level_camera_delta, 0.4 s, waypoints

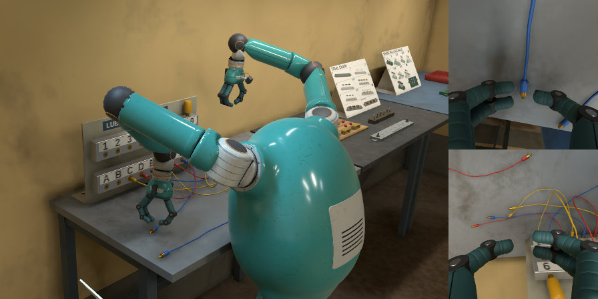R 58 557 1909, -4 100 3, -67 0 -75, 24, tips 0 -21 129, 12 20 130, -12 20 130. L -179 838 1479, -10 97 -24, 91 -1 -41, 24, tips 0 22 129, 12 -20 130, -12 -20 130. Base. Camera 861, 2 36 93, 100 -5 0

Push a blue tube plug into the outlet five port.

R499501499500500500499t500500500i500500500m500500500 L501519500500500500499t500500500i500499501m500500501 B500500500
